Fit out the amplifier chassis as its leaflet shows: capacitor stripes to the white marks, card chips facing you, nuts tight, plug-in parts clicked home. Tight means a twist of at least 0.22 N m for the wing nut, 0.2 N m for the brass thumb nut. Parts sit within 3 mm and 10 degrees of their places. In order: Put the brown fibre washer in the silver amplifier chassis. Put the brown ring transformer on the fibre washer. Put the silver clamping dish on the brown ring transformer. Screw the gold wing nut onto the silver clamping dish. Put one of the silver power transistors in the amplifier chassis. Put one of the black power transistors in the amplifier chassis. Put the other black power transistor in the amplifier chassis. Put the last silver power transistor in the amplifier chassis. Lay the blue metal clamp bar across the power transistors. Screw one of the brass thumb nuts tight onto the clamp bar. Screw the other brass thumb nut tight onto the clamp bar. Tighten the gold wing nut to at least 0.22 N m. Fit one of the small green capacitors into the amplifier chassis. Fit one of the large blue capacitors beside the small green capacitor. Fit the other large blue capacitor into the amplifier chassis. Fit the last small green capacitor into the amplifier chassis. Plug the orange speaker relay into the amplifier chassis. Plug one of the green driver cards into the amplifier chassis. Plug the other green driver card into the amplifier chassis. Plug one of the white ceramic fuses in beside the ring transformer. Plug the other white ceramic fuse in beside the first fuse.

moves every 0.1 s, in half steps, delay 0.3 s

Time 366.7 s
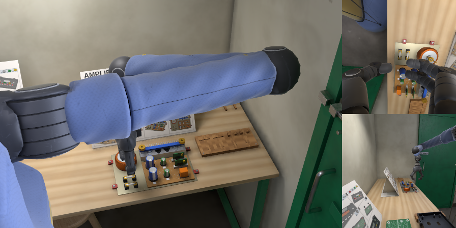C541 R462764491500600500476500597030t500473659i515526660m485526660e561650464

hold
hold
hold
hold
hold
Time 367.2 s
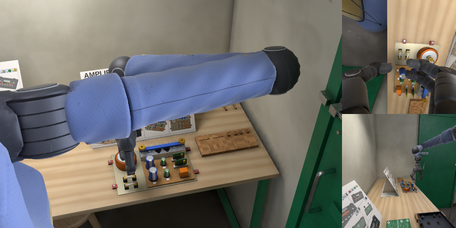C541 R462763490500600500476500597030t500473659i515526660m485526660e561650464

hold
hold
hold
hold
hold
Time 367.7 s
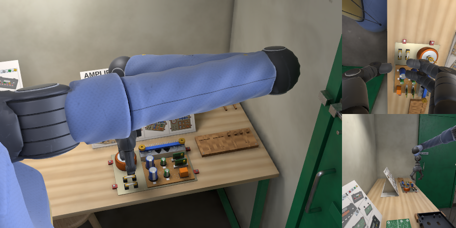C541 R462764490500600500476500597030t500473659i515526660m485526660e561650464

done
